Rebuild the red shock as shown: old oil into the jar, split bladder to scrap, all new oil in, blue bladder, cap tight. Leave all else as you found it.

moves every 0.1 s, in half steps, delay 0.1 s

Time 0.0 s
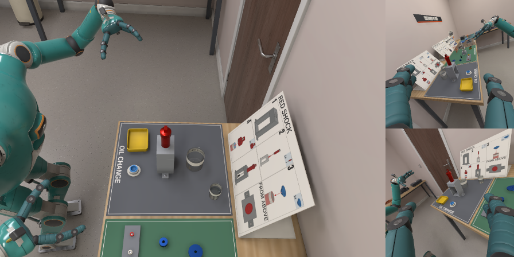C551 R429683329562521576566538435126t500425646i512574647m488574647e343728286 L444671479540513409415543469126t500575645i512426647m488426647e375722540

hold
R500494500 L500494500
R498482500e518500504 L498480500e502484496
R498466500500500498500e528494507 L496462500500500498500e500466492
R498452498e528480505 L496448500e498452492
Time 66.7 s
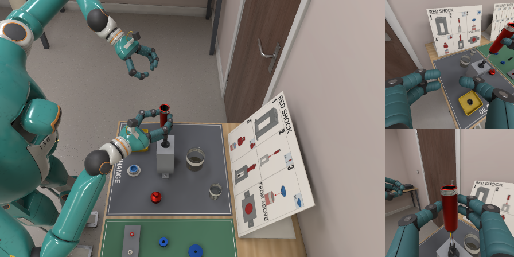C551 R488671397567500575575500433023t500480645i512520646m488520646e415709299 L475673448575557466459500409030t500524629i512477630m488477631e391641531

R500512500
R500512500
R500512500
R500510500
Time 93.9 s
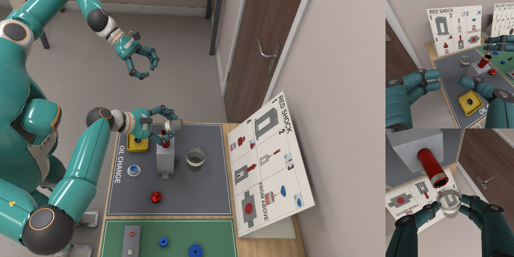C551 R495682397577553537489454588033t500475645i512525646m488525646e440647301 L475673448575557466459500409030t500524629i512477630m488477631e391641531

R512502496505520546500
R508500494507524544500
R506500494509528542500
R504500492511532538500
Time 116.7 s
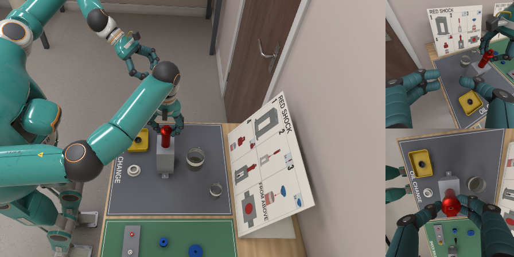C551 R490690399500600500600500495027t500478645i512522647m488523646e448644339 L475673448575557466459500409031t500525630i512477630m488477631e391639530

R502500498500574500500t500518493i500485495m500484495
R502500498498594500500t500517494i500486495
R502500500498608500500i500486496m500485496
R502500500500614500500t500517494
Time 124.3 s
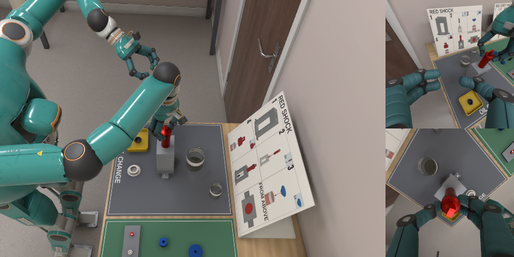C551 R491690398500600500424500436028t500477645i512523647m488522646e448643338 L476673448575557466459500409031t500525630i512477630m488477631e391639530

R500500498500620500500e502504498
R500500498500620500500
R500500498498618500500
R500498496498618500500
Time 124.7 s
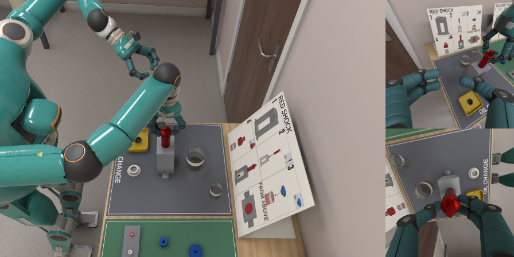C551 R491690398500600500402500519028t500477645i512523647m488522646e448643338 L476673448575557466459500409031t500525630i512477630m488477631e391639530

R498498498500620502500
R498500498500620500500
R498500498500620500500
R498498498500616500500
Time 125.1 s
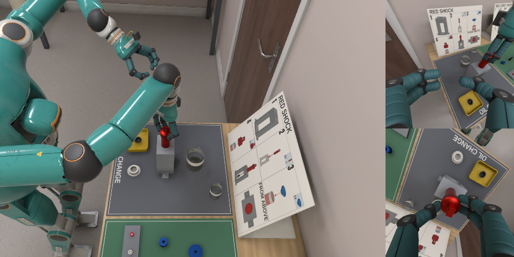C551 R491690397500600500463500593028t500477645i512523647m488522646e448642337 L476672448575557466459500409031t500525630i512477630m488477631e391639530

R498500500500610500500
R498500500500586500500t500509497i500492498m500494498
R498498500500546500500t500501500i500499500m500499500
R500498500500496500500t500499500i500501500m500501500
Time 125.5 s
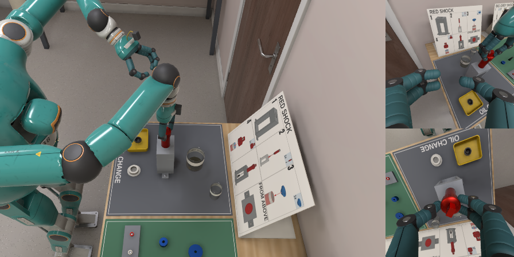C551 R490690397500600500521500598029t500477645i512523647m488523646e448642337 L476673448575557466459500409031t500525630i512477630m488477631e391639530

R500500500500442500500t500497500i500503500m500502500
R502500500500404500500t500497500i500504500m500504500
R502500500500388500500
R502500502500382500500t500498500
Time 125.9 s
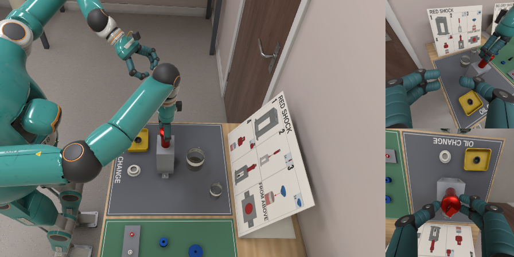C551 R491690397500600500474500597035t500474645i512527647m488525647e448642337 L476673448575557466459500409031t500525630i512477630m488477631e391639530

R502500502500380500500
R500500502500380500500
R500500502500380500500t500499500
R500500502502382500500
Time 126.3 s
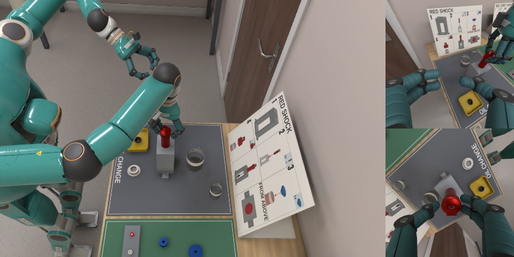C551 R491690398500600500404500530038t500472646i512528647m488527647e448642338 L476673448575557466459500409031t500525630i512477630m488477631e391639530

R500500502502382500500
R500500502500380500500
R498500504500380500500
R498500502500380500500
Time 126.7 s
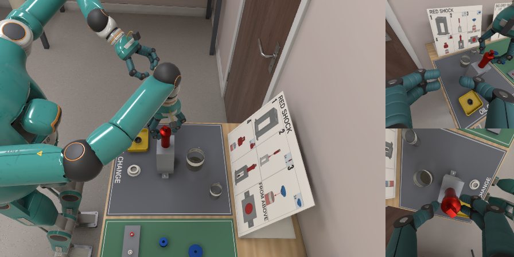C551 R491690398500600500411500454039t500472646i512528647m488527647e448643338 L476673448575557466459500409031t500525630i512477630m488477631e391639530

R498500500500380500500
R498500500502382500500
R498500500502382500500
R498500500500380500500
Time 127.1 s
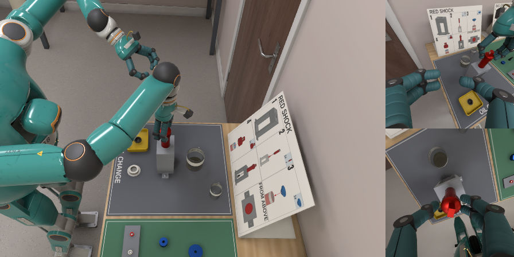C551 R490690399500600500491500400039t500472646i512528647m488527647e448643338 L476673448575557466459500409031t500525630i512477630m488477631e391639530

R498500500500380500500
R498500500502380500500
R498500498502380500500
R500500496500382500500
